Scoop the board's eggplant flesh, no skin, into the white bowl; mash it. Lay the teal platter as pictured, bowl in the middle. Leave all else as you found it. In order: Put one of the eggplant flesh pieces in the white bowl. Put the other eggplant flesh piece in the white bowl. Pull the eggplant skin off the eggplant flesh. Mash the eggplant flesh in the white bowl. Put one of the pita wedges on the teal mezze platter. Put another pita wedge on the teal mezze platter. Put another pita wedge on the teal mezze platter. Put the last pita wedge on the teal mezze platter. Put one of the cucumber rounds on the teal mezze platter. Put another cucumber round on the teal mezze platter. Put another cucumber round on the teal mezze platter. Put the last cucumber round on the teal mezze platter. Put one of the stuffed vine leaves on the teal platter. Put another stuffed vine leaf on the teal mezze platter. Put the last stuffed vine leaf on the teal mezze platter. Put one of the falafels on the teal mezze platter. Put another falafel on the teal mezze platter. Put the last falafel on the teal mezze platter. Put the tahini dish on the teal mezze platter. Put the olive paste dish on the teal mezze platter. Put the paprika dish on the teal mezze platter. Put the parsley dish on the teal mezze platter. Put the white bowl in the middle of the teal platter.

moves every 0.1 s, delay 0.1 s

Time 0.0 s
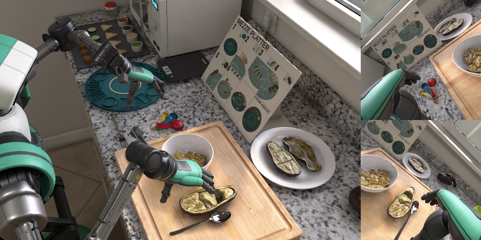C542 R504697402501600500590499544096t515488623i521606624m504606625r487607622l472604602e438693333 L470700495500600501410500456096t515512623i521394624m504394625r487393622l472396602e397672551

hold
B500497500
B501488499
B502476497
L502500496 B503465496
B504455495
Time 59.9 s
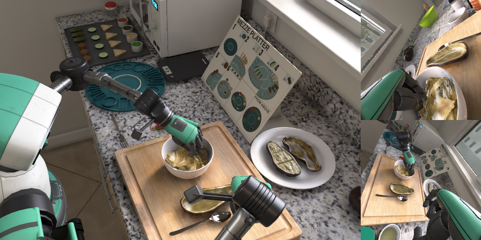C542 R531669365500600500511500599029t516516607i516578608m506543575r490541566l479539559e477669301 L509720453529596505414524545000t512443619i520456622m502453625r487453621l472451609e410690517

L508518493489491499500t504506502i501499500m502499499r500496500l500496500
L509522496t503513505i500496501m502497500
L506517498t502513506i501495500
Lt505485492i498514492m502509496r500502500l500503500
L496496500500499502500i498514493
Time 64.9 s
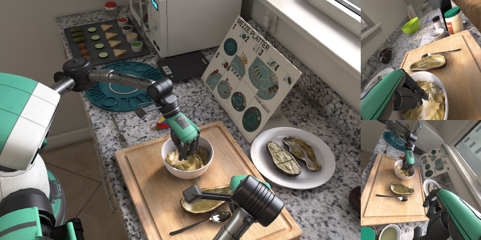C542 R530669365501600500511500599029t516516607i516578608m506543575r490541566l479539559e477668301 L500720450493599489425502566000t513441618i521455624m505460621r488453621l472451609e415689514

L492522499501504505500t501507504i501499499m499491503
L495517499t501508505i501498499m498491503
L498508499t501511506m499493504r500501500l501500500
L501495501501499501500t502501501i499506498m499499503r500503501l500504500
L504480503502496501500t504491494i498512495m500502501
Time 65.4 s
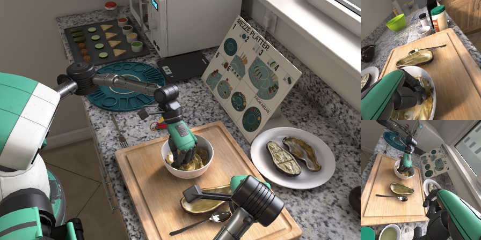C542 R530669365500600500511500599029t516516607i516578608m506543575r490541566l479539559e477668301 L496727450483598490431495572000t513441619i522455622m504457620r488450621l472447609e416692513

L506475505508489500500t504487491i497513494m500503500
L504483507516480499500e503472498
L501498507519478499500t506489492i499513494m501502500
L499510507515482499500i499512495
L498519505509490500500t503508504i501498500m499492503r500496500l500496500
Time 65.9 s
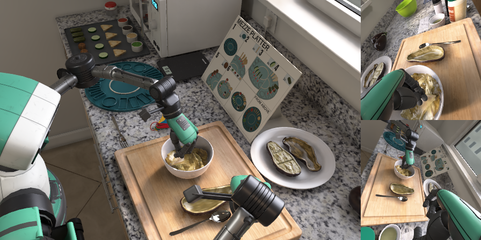C542 R531669365500600500511500599029t516516607i516578608m506543575r490541566l479539559e477668301 L497721453483598504417483552000t512440618i520457622m504459621r488453622l472451609e418683513

L497522504504496500500t501508505
L497517503t500512507i501497499m498489504
Lt501507504i500503498m499496503r500503500l500503500
L500496499500502499500t503496498i498508497m499500502
L504481497499505498500t504489492i498513495m500503501
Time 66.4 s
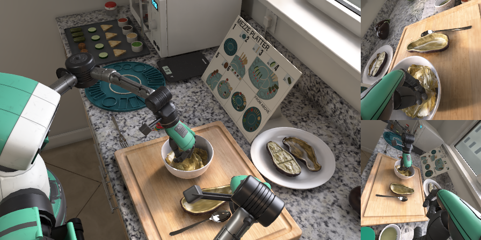C542 R530669365500600500511500599029t516516607i516578608m506543575r490541566l479539559e477668301 L497728455483598511412480543000t513440619i522455622m504458620r488451621l472448609e418683513

L508476496495513494500m500503500
L510481496491523488500i499513494
L508498498491524487500t506489493e490514507
L505512499493518490500i499513494m500501500e491514506
L503522500496509495500t504510505i501497501m500491504r500496500l500496500
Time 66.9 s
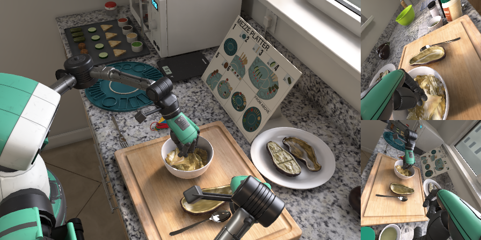C542 R531669365500600500511500599029t516516607i516578608m506543575r490541566l479539559e477669301 L501721453498600505425496566000t512440618i520456623m504460621r488453622l472452609e416686514

L502524500498504498500t503512505
L501518500t502517507i501495500m499489504
Lt504491495i498514493m500501501r500502500l500502500
L499507501t504488493i498514493m500502501
Lt505488493i498513495
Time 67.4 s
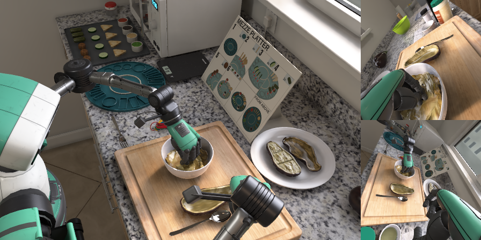C542 R530669365501600500511500599029t516516607i516578608m506543575r490541566l479539559e477669301 L502728453504600501431502572000t513440618i521456622m505459620r488452621l472448609e414690515

hold
hold
Li498513493
L500500501
L499485501
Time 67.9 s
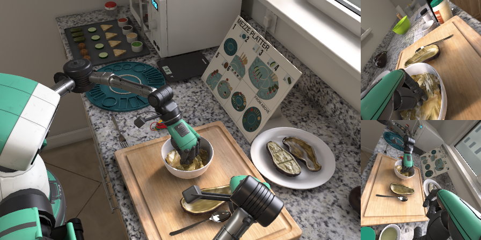C542 R530669365501600500511500599029t516516607i516578608m506543575r490541566l479539559e477669301 L502728453504600501431502572000t512440618i521456623m505461621r488454621l472451609e414690515

L498468500
L498456500498500499500
L498453499496500499500e501484499
L498452499495500499500e499484500
L498460499495500499500t503511506i500497501m499491503r500496500l500498500
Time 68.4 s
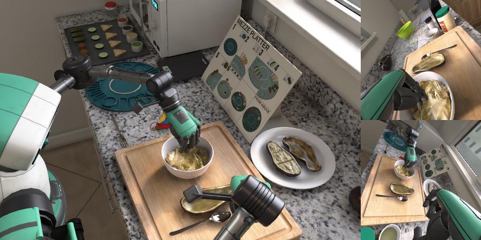C542 R530669365500600500511500599029t516516607i516578608m506543575r490541566l479539559e477669301 L501713453504600498431504572000t512440618i521457623m504460621r488453622l472451609e414685515

L499478500t502513507i501495501m499490503l500496500
Lt501515507i501495500m499489503
Lt500516507i501496499m498490504
Lt500519506i501496499m498490504
Lt499519506i501495500
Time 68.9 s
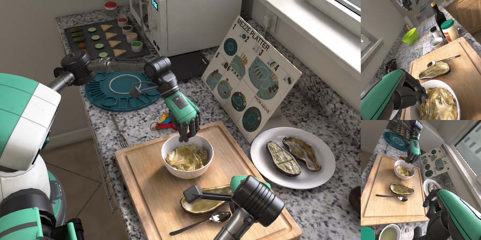C542 R531669365500600500511500599029t516516607i516578608m506543575r490541566l479539559e477669301 L501702453505600494431508572000t513440619i522453622m504457620r488449622l472447609e415682514

Lt499518506i502496500
Lt499515506i502497501m498492503
L503508502503497496500t498515505
L508523504509493490500i502497502
L511534506513489485500t497514505m498493503
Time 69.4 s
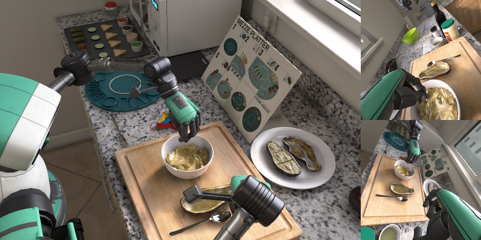C542 R531669365500600500511500599029t516516607i516578608m506543575r490541566l479539559e477669301 L502703453507600496430508571000t514441619i523454620m504455620r488449622l472447609e414682515

L512537506514488483500t497513505
L512535506511491485500
L511532506508494489500i502497501
L510529506504497494500t496512505m499494503e498508501
L509526505
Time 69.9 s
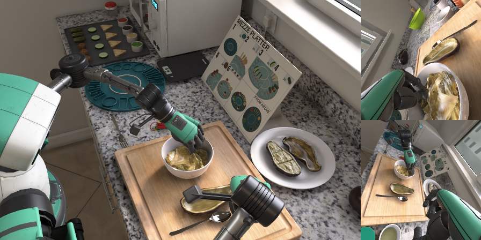C542 R531669365500600500511500599029t516516607i516578608m506543575r490541566l479539559e477669301 L508720457529594518422512561000t514442620i524453621m503454620r488449622l472447609e411687517

L506519504501499499500i501498501
L502511502t497506502i500504500m499501502r500504500l500504500
L498497498498498500500t499495496i499508499m500504501
L494481494494495499500t501485489i498512496m501506499
L495478490489490496500t502484489i497510496
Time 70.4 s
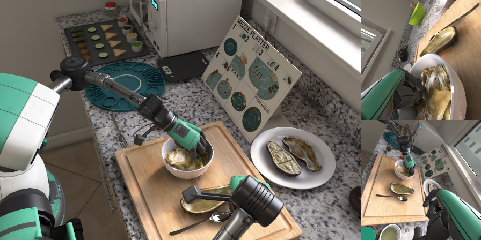C542 R530669365501600500511500599029t516516607i516578608m506543575r490541566l479539559e477668301 L511726458531593520421514559000t514444621i524456621m503455622r488452622l472450609e411689516

L502490489483484493500t503486491i498510496
L507508492484484494500t504487492i500513494m501503500
L510520497491491497500
L508520500t504495498i503504498m499494503r500496500l500496500
L504512501t503496499m499496503r500498500l500497500
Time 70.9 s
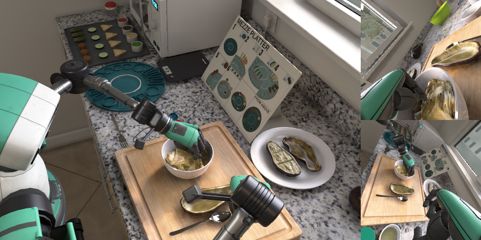C542 R530669365500600500511500599029t516516607i516578608m506543575r490541566l479539559e477668301 L512725454536593507413531537000t512443619i519456622m505460620r488453622l472451609e410693516

L496497499499502502500t504488494i500510495m500500502r500501500l500501500
L489481498498504505500t504487492i498511495m500502501
L483475497496509511500
L480481496492516519500t506486491i499514494e500492501
L478489494489522526500e508500496
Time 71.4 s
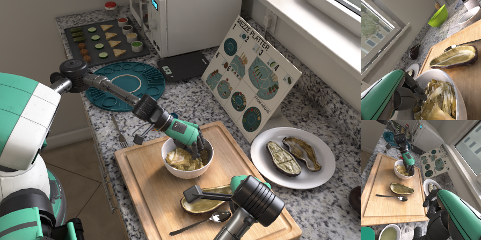C542 R531669365500600500511500599029t516516607i516578608m506543575r490541566l479539559e477669301 L509721453530595502413527541000t512442619i519456623m505461620r488453622l472451609e409691517

L478493493486526530500
L479495492486525528500t502515507i501495501m499488505r500496500l500496500
L480504490488521524500i501494500m499488504
L482512490492515517500t501516507m498488504
L487520492496508509500t500514506i501497499m498490504
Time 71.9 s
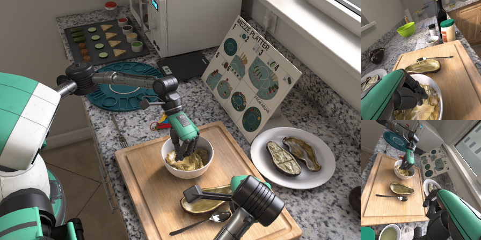C542 R531669365500600500511500599029t516516607i516578608m506543575r490541566l479539559e477668301 L497719448481596478428502569000t513442620i522453624m504459620r488451621l472449609e417693513

L491520495499503503500t499512505i501498500m498491504
L495512497t499516506i502497501m498491504
L499499500501499500500t500510503i501503500m499497503r500504500l500504500
L504484504503497501500t501499498i499508498m499500502
L506475508508492503500t503488491i497513495m500503501e507478498
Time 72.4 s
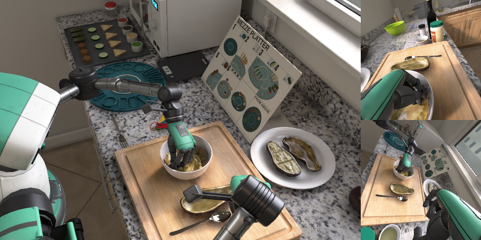C542 R531669365500600500511500599029t516516607i516578608m506543575r490541566l479539559e477669301 L493725446472593476433499574000t514442620i524454622m504457621r488451622l472449609e418695512

L505479509516484507500t503486491i496512495m500503500r500501500l501501500e508469497
L500493507520479509500t504488492i497511495
L495506504518481508500i500513494
L493515503513487505500t503509504i502500499m499492503r500496500l500498500
L492520501507494503500t502510505i502497499m499491503l500496500
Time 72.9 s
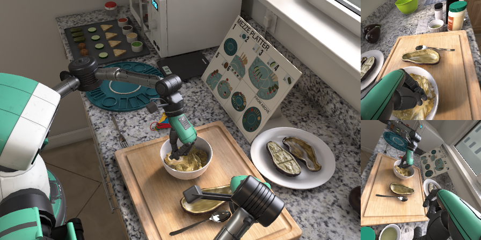C542 R531669365500600500511500599029t516516607i516578608m506543575r490541566l479539559e477669301 L493720450465593492417473549000t512440618i520456623m504460620r488453622l473451609e420685511

L492519500502498501500t501512506i503496499m498490503
L495511499t500514507i502496500m498490504
Lt500512506i501501500m499496504r500503500l500503500
Lt502501500i499507498m499500502
L499502500t503490492i498512495m500504500
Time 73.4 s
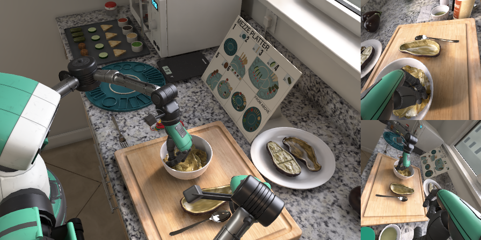C542 R531669365500600500511500599029t516516607i516578608m506543575r490541566l479539559e477669301 L491726450464593494416470545000t514440620i523454621m504456621r488451621l472448609e419686512

Lt503487490i497512495
Lt504489493m501503499
L500498501t506490494i500512495
L505485501t506490494m500501501
L510472502500502498500
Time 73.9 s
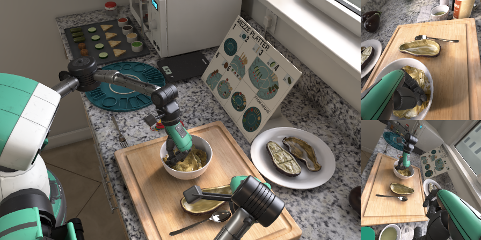C542 R531669365500600500511500599029t516516607i516578608m506543575r490541566l479539559e477669301 L491726450464593494416470545000t512439617i519457622m504460620r488454621l473451609e419686512

L513464502499507491500e502488498
L512465502498511485500i499512494m500501500e496490502
L510468503497514481500e491496506
L508473503496515479500t503506504i501499500m499492503r500496500l500496500e490501507
L508477503496516479500t502510506i501497500m499491503e487505509
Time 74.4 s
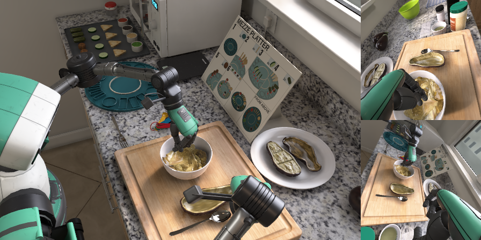C542 R531669365500600500511500599029t516516607i516578608m506543575r490541566l479539559e477668301 L497710451481598496419486557000t512440617i520456623m504460621r488453621l473451609e419682512

L508479503497515480500t501514507i501496499m499490503
L505488502498509488500t500516507i501496499
L501496501t500516505m498491503
Li502496500
L500500500500500500500t499516506
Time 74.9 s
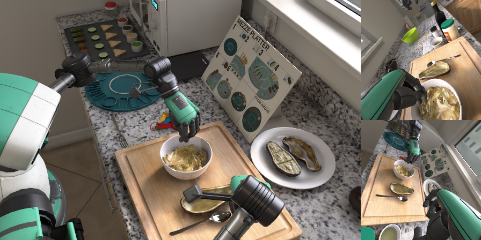C542 R531669365500600500511500599029t516516607i516578608m506543575r490541566l479539559e477669301 L501703453505600494431508572000t514439619i522454621m504457620r488450621l473447609e415684514

L497498504t499517507i502498499m497492503r500499501
L485493519t497527509i503488503m497483506r499491502l498491502
L474487534501500501500t495541509i504472505m496468506r497473502l498478503
L468484544t495546508i503460504m497461504r499466501l500468500
L466484545502500502500t498542502i501466500m499473500r499477499l502474498
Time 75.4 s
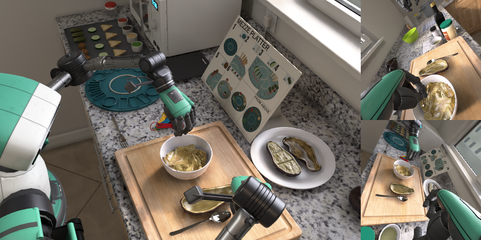C542 R531669365500600500511500599029t516516607i516578608m506543575r490541566l479539559e477669301 L496700459505600495431507572000t513452623i525446621m501443624r487439623l471438612e409684517

L466484544t502521500i499481499m501483499r502491498e464495512
L467483544502500502500i498493500m503493500r502495498l501493498e464495510
L467484544t503504499i497498501e467496507
L467484544502500502500i497500501e469497505
L467483545m501500500
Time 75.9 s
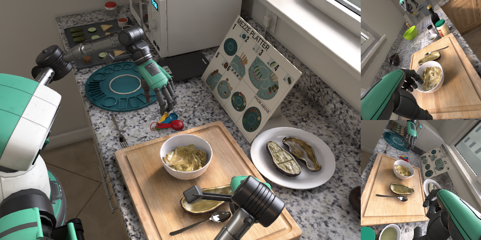C542 R531669365500600500511500599029t516516607i516578608m506543575r490541566l479539559e477669301 L478692481503600497430504572068t512494627i524412623m502412625r488414622l472411609e390683523

L467484545502500502500t501500499i499501501
L467484544
L470485540501501502500
L481490525t501500499i499500501m500501500
L493496510i499500501m501501500
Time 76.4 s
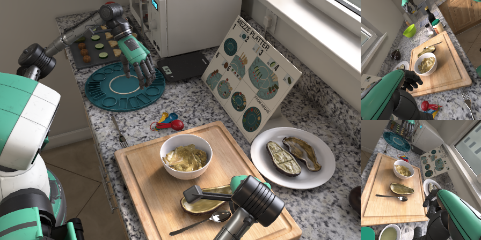C542 R531669365500600500511500599029t516516607i516578608m506543575r490541566l479539559e477668301 L461684503501600499431502572067t514494625i522413624m503412625r488412621l472410609e377682523

Lt501500499
hold
hold
hold
B500501500
B500505500
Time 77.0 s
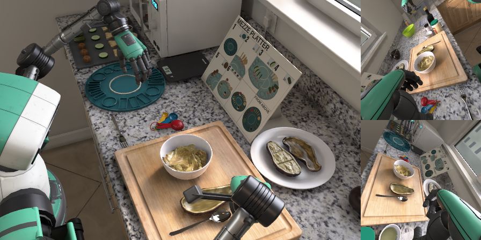C542 R531669365500600500511500599029t516516607i516578608m506543575r490541566l479539559e477668301 L459683505500600499431501572066t515494624i521412625m504412625r488412621l472410609e376682523

B500510500
B499515500
B499520500
B499526500
B499531500
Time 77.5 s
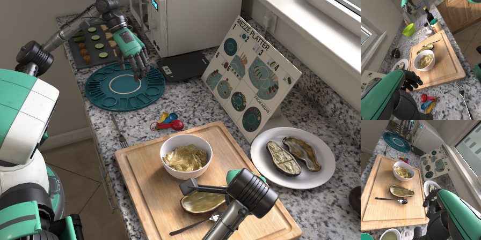C542 R528669370500600500511500599029t516516607i516578608m506543575r490541566l479539559e474668306 L457683510500600500431500572066t515494624i521412625m504412625r488412621l472410609e374682528

B498536500
B498540500
B498544501
B498548501
B498552500
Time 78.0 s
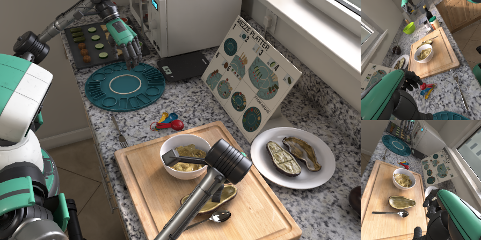C542 R520669387500600500511500599029t516516607i516578608m506543575r490541566l479539559e466668323 L448683527500600500431500572066t515494624i521412625m504412625r488412621l472410609e365682545

B498555500
L499500501 B498558501
B497560501
B497562500
B497564500
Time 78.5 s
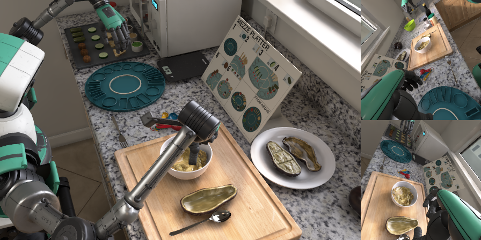C542 R507669414500600500510500599029t516516607i516578608m506543575r490541566l479539559e454668349 L435683553500600500431501572066t515494624i521412625m504412625r488412621l472410609e352682571

B497566500
B497567501
B497568501
B497567501
B497567500
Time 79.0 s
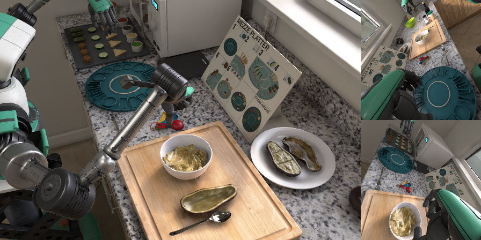C542 R492669444500600500510500599029t516516607i516578608m506543575r490541566l479539559e439668380 L420683584500600500431501572066t515494624i521412625m504412625r488412621l472410609e337682601

B498566500
B498565500
B497563501
B497561501
B498559500
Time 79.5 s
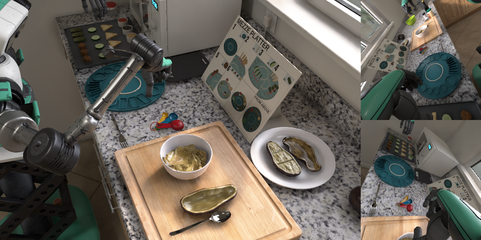C542 R477669475500600500510500599029t516516607i516578608m506543575r490541566l479539559e424668410 L405683615500600499430501572066t515494624i521412625m504412625r488412621l472410609e322682632

B498556500
B497553500
B498549501
B498545500
B498541500
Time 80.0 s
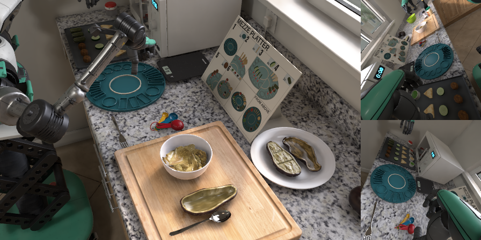C542 R464669501500600500510500599029t516516607i516578608m506543575r490541566l479539559e411668435 L392683640500600499430501572066t515494624i521412625m504412625r488412621l472410609e309682657

B498536500
B499532501
B499527501
B499522500
B499517500
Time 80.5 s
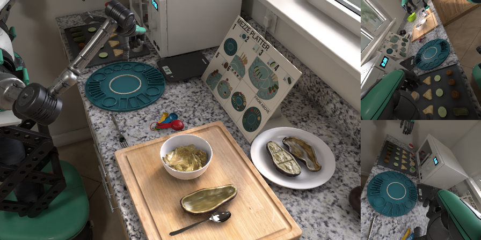C542 R456669518501600500510500600029t516516607i516578608m506543575r490541566l479539559e402668454 L383683658500600499430501572066t515494624i521412625m504412625r488412621l472410609e300682675

B500512500
B500507500
hold
hold
hold
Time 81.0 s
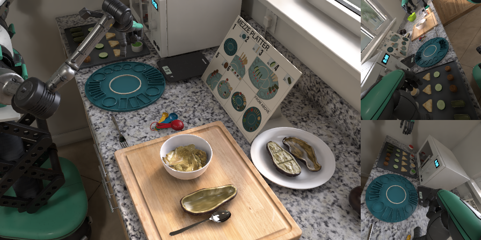C542 R454669522500600500510500600029t516516607i516578608m506543575r490541566l479539559e401668457 L381683661500600499430501572066t515494624i521412625m504412625r488412621l472410609e298682678

hold
hold
hold
Lt500502500i499497500m500505499r500501500
Lt500508501i497491501m500525490r500516496l501508502
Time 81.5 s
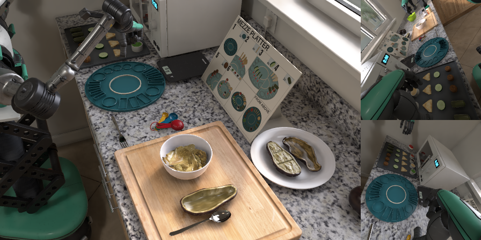C542 R454669522500600500510500600029t516516607i516578608m506543575r490541566l479539559e401668457 L381683661500600499430501572066t515494624i521412625m504412625r488412621l472410609e298682678

Lt500514500i495487500m501538472r501539479l504532498
Lt500515499i495489499m502536458r502545456l507551477
Lt501511498i497491498m502520465r502529452l505541456
Lr501510466l502519456
Lm500502493l500501473
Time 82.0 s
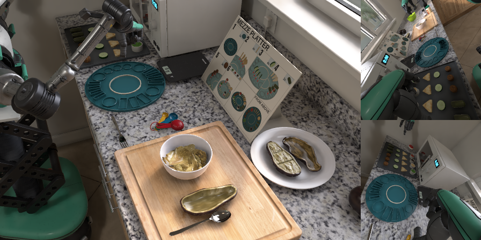C542 R454669522500600500510500600029t516516607i516578608m506543575r490541566l479539559e401668457 L382683661500600499430501572070t515511623i516396624m506456582r490460575l479463578e298682678

Lm500500494r500500495l500499493
L501501499500498500500t500498501i500503501l501499496
L506506493500485500500t499492501i499508501
L512513487500472500500t499489501i499512501
L515516484501465500500t500486501i500510500l500500499
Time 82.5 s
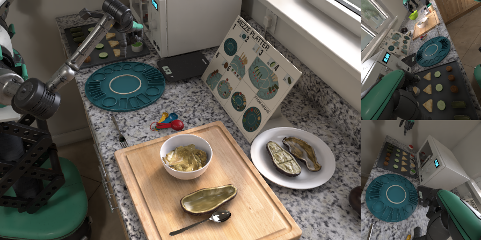C542 R454669522500600500510500600029t516516607i516578608m506543575r490541566l479539559e401668457 L383685659500600500421500562065t515509624i515402626m506456575r490460566l479461560e296682678

L516517483501463500500
L516517483501463500500i500500499
L517517482500463500500t500497498i500503500
L517517482500463500500t500501500i500506500m500500499
L516517483501463500500t500490500i501517499m500500497r500500498l501500498
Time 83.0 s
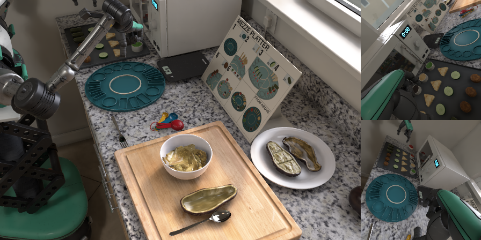C542 R454669522500600500510500600029t516516607i516578608m506543575r490541566l479539559e401668457 L391693652499600501400499508048t515496625i515410626m506456575r490460566l478461560e296683678

L516517483501463500500t500498500i500501500m500501500r500500501l501500500e532495499
L517517483501463500500t500488499i500507500m500500499r500500499l500500499
L517517483501463501500t500503499i500491500m500500502r500500501l500500501
L516518482501463501500t500504500i500495500
L516518482501463501500r500500501e552491484
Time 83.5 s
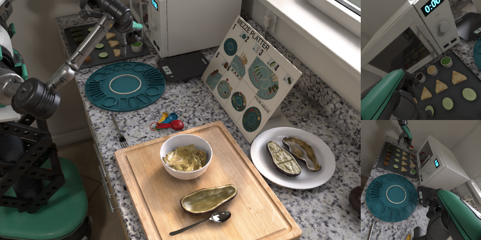C542 R454669522501600500510500600029t516516607i516578608m506543575r490541566l479539559e401668457 L400702644498600501416499446034t515487624i515420626m506456573r490460565l479461559e314681677

L516518482501463501500e549483480
L517516483501463501500e545475476
L516517483500463501500e543473471
L516516483500463501500e540474468
L516517483500463501500e538476465
